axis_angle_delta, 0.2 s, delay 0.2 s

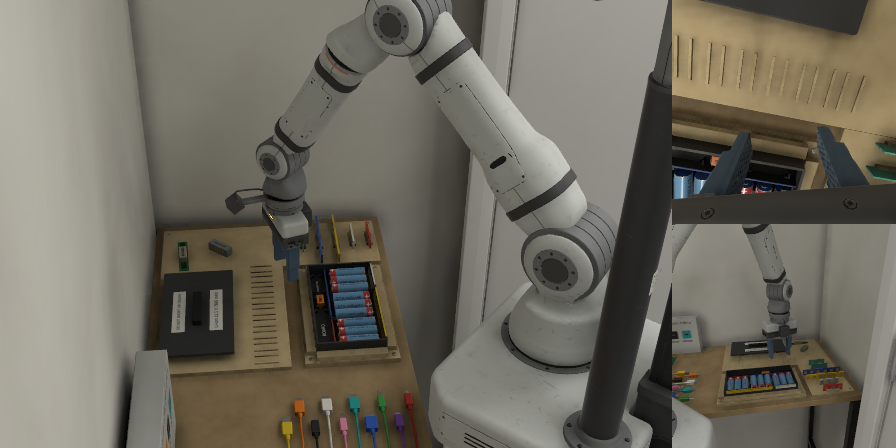R 563 36 56, 0 0 -100, 87 -50 0, 56. Base. Camera -361 1096 1102, 50 -65 -56, -79 -61 0

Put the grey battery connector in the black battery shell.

position: 11.1 -0.6 -0.1; rotation: 0.00 -0.01 1.00 19.4
base: 0.0 0.0 0.0
